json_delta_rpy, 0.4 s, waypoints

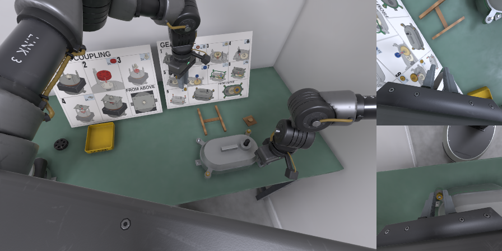R 395 -215 75, 0 0 -100, -48 88 0, 19. L 627 132 182, 0 0 -100, -93 37 0, 20. Base. Head 11 57. Camera 119 13 677, 53 10 -84, 19 -98 0

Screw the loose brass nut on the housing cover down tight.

{"right": {"position": {"x": 0.2, "y": -0.5, "z": 0.0}, "rotation": {"roll": 0.0, "pitch": 0.0, "yaw": 51.2}}, "left": {"position": {"x": -0.1, "y": -0.1, "z": 0.2}, "rotation": {"roll": 0.0, "pitch": -0.1, "yaw": 0.0}}}
